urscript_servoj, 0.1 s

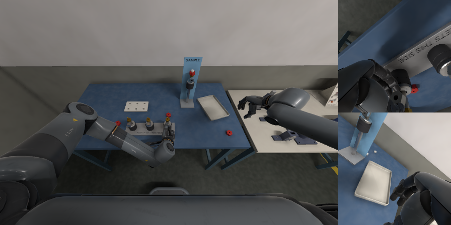R joints -19 94 -2 124 55 -41 47, 501 -400 223, 0 1 -100, 100 0 0, 43, tips 16 17 123, 26 77 124, 6 76 124, -13 40 67. L joints 64 32 -119 107 -8 -75 -38, 491 11 91, 100 -1 0, 0 20 98, 19, tips 17 -30 123, 25 -66 125, 6 -64 124, -13 -41 58. Torso joints 799. Base. Head 0 52. Camera 125 0 697, 62 0 -79, 0 -100 0
servoj([-0.3262, 1.6334, -0.0384, 2.1700, 0.9536, -0.7238, 0.8179]) # right
rq_move(142) # right
set_thumb([0.016, 0.017, 0.123]) # right
set_index([0.026, 0.077, 0.124]) # right
set_middle([0.006, 0.076, 0.124]) # right
set_ring([-0.013, 0.040, 0.067]) # right
servoj([1.1246, 0.5521, -2.0730, 1.8674, -0.1477, -1.3148, -0.6597]) # left
rq_move(205) # left
set_thumb([0.017, -0.030, 0.123]) # left
set_index([0.025, -0.066, 0.125]) # left
set_middle([0.006, -0.064, 0.124]) # left
set_ring([-0.013, -0.041, 0.058]) # left
set_torso([0.799])
set_base([0.000, 0.000, 0.0000])
set_head([-0.0004, 0.9065])

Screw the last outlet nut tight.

servoj([-0.3287, 1.6351, -0.0345, 2.1707, 0.9566, -0.7236, 0.8173]) # right
rq_move(141) # right
set_thumb([0.017, 0.017, 0.124]) # right
set_ring([-0.013, 0.040, 0.066]) # right
servoj([1.1885, 0.3729, -2.0972, 1.7924, 0.1735, -1.5698, -0.9901]) # left
rq_move(245) # left
set_thumb([0.018, -0.043, 0.119]) # left
set_index([0.024, -0.058, 0.122]) # left
set_middle([0.006, -0.060, 0.122]) # left
set_ring([-0.013, -0.042, 0.057]) # left
